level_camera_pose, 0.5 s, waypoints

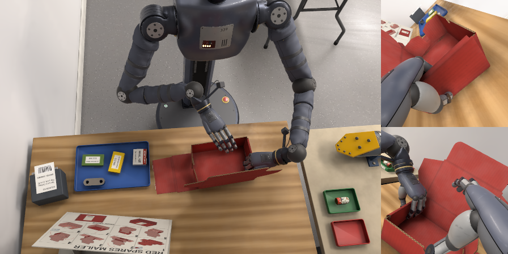R 183 1224 511, 40 86 -32, 35 -47 -81, 96, tips 26 -30 111, 22 132 106, 4 131 109, -13 131 104, -30 124 84. L 309 1355 444, -18 98 -1, 98 18 2, 4, tips 16 -39 123, 22 -60 125, 5 -57 125, -12 -58 121, -28 -56 109. Base. Camera 1383, 3 91 41, 100 -4 0
R546806378540586468535453419096t500500500i500500500m500500500r500500500l500500500 L577839361482598499598518502004t500500500i500500500m500500500r500500500l500500500 B500500500

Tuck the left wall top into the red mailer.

R546806378540586468535453419032t539629462i505512491m501520495r496513494l490498502 L577839361482598499598518502001t499489497i499508498m500507496l501501500
